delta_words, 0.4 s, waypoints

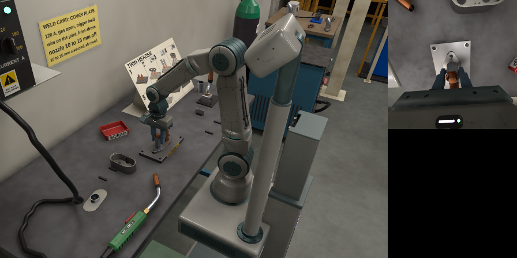R -108 830 1081, 0 100 0, -88 0 47, 31. Base. Camera 892, 3 58 81, 100 -5 0

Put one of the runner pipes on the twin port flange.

R left 1 tipaway 0 open 13 B500500500
